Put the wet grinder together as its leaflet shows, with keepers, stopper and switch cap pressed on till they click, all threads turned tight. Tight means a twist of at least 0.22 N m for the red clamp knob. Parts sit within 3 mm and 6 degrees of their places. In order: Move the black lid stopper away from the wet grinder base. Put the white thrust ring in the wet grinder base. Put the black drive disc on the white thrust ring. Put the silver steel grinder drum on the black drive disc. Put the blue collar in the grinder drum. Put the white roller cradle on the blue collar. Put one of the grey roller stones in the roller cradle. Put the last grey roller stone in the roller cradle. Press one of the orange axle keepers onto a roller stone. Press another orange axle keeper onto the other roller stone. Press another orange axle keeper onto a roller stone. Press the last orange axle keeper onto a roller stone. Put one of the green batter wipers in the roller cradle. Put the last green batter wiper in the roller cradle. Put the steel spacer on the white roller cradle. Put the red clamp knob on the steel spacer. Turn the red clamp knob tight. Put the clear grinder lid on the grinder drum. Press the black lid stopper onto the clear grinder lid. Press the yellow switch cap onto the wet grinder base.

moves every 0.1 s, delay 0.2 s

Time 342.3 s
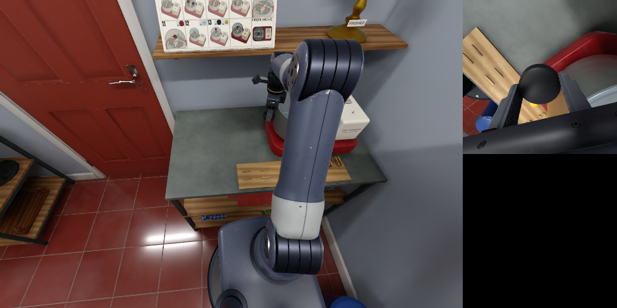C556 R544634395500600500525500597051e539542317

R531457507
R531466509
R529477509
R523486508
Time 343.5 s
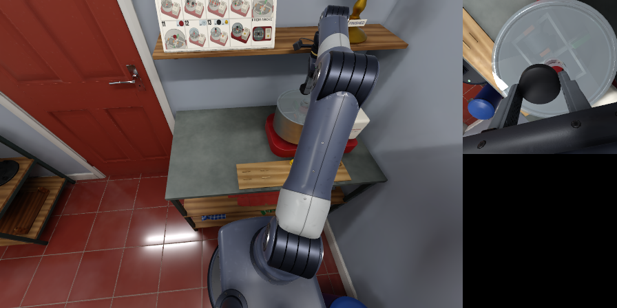C556 R579612407500600500525500597051e554553327

R517513505
R511514503
R504512501
R500507499
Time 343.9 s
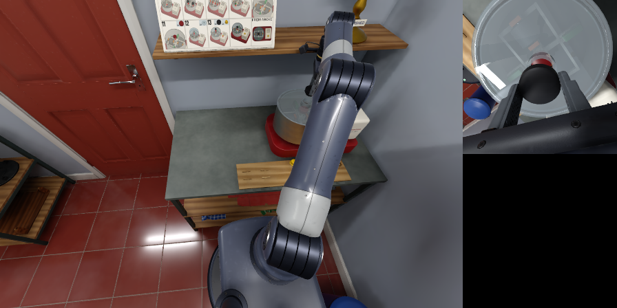C556 R585618410500600500525500597051e558558330

hold
hold
hold
hold
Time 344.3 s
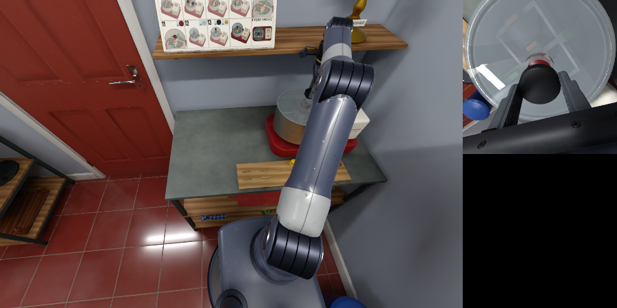C556 R585620410500600500525500597051e558558330

hold
R499500499
R499502499
R500504498
R500505498
R500504499
R500504499
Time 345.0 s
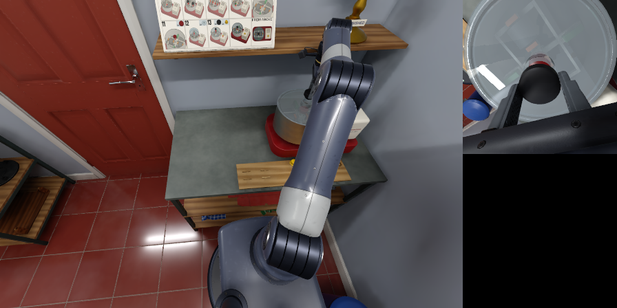C556 R585621410500600500525500597051e558558330

R500505499
R500505499
R500504499
R500504499
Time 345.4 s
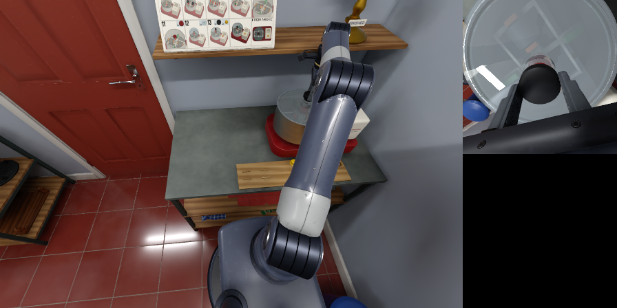C556 R585624410500600500525500597051e558559330

R500505498
R500505498
R500504499
R500504499
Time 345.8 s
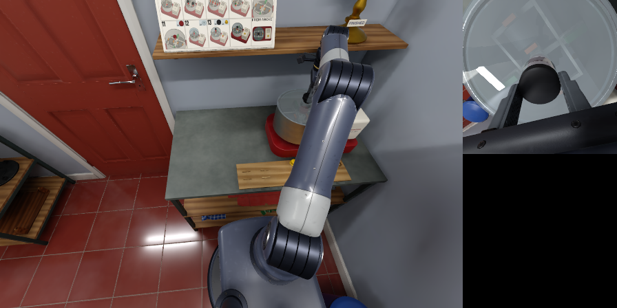C556 R585626410500600500525500597051e558559331

R500504499
R499504499
R499505499
R500507499
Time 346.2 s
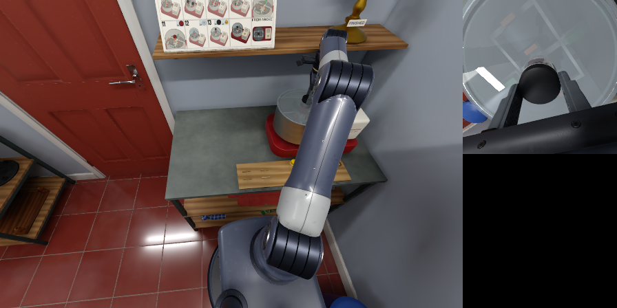C556 R585628410500600500525500597051e558559331

R500509499
R500511499
R500514499
R500516499
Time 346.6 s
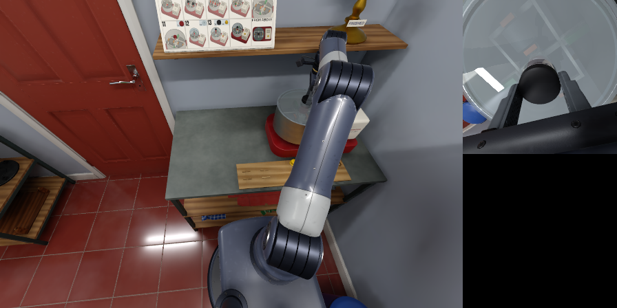C556 R585628410500600501525499597051e558559331

R500517499
R500500500500500500500
hold
hold
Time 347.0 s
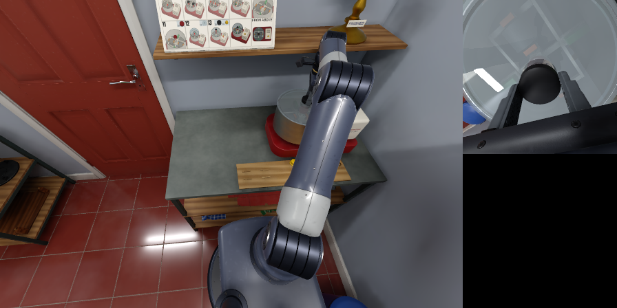C556 R585629410500600501525499597051e558559331

hold
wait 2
R500500498499500500512
hold
hold
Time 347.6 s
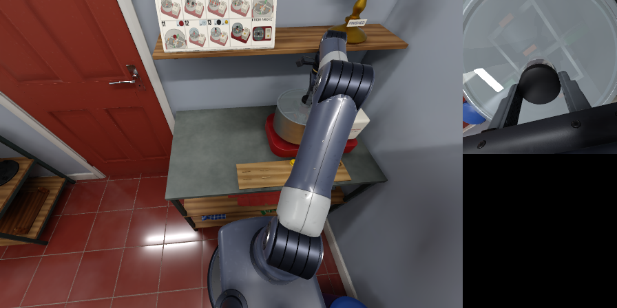C556 R585628410500600501525499597051e558559331

hold
R499498499
R499494499
R500488498
